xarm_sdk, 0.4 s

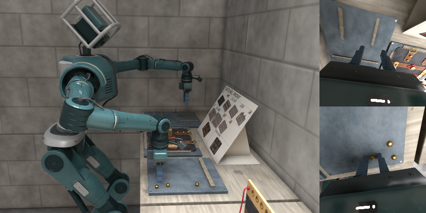R 350 -389 13, 0 1 -100, 1 -100 -1, 28. L 548 279 129, 0 -1 -100, 0 -100 1, 48. Base. Camera 289 -1296 539, 6 96 -27, 100 -6 2
right.set_servo_cartesian([349.9, -389.2, 13.2, -179.7, -0.2, 0.3])
right.set_gripper_position(215)
left.set_servo_cartesian([548.4, 279.3, 128.8, 179.7, 0.0, -0.2])
left.set_gripper_position(373)
base.move(0.0, 0.0, 0.0)

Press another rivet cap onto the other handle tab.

right.set_servo_cartesian([349.9, -389.3, 13.8, -179.7, -0.2, 0.3])
right.set_gripper_position(53)
left.set_servo_cartesian([548.4, 279.3, 128.8, 179.7, 0.1, -0.1])
base.move(0.0, -0.1, 0.0)
